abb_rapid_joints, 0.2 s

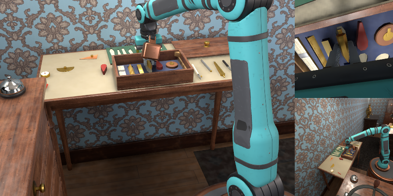R joints 1 11 104 0 66 -161, 738 -8 43, 0 0 -100, -34 -94 0, 21. Camera -411 651 688, 74 -42 -53, -50 -87 -2
MoveAbsJ [0.6,10.9,103.5,-0.1,65.5,-161.0], vmax, fine, tool0;
g_MoveTo 21.4;

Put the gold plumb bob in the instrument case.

MoveAbsJ [0.6,11.1,103.9,-0.1,65.0,-160.9], vmax, fine, tool0;
g_MoveTo 17.5;
